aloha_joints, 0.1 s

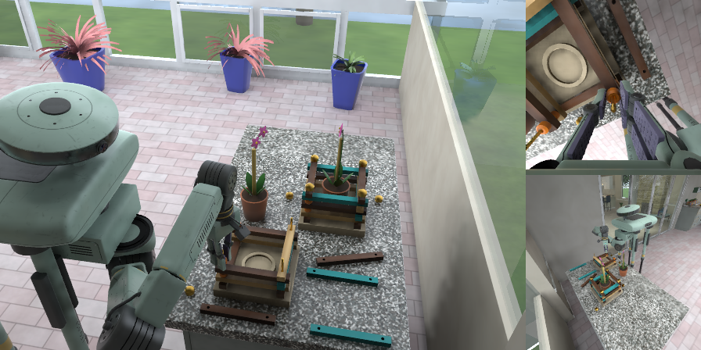R joints 68 109 -43 131 -42 108 111, 456 27 124, 0 0 -100, -51 -86 1, 19. Torso joints 610. Base. Camera 688 -748 967, -14 80 -59, 99 17 0
[1.187, 1.909, -0.751, 2.293, -0.736, 1.879, 1.929, 0.16, 0.610, 0.000, 0.000, 0.000]

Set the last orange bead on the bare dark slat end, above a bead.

[1.192, 1.894, -0.769, 2.321, -0.755, 1.861, 1.931, 0.00, 0.610, 0.000, 0.000, 0.000]
